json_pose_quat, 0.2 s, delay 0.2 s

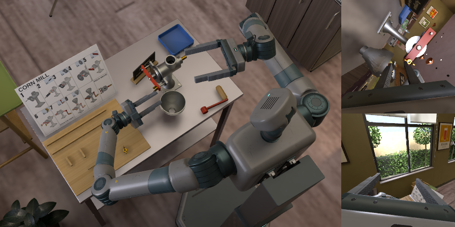R 374 130 681, 28 96 -9, 92 -29 -27, 128. L 549 170 152, 11 -99 0, 70 8 71, 42. Camera -206 607 1920, 34 -23 -91, -50 -86 4
{"right": {"position": [0.374, 0.130, 0.681], "rotation": [0.476, -0.645, -0.359, -0.479], "gripper": 0.128}, "left": {"position": [0.549, 0.170, 0.152], "rotation": [0.668, 0.637, 0.304, -0.236], "gripper": 0.042}}

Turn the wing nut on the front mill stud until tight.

{"left": {"position": [0.558, 0.171, 0.143], "rotation": [0.667, 0.637, 0.305, -0.236]}}
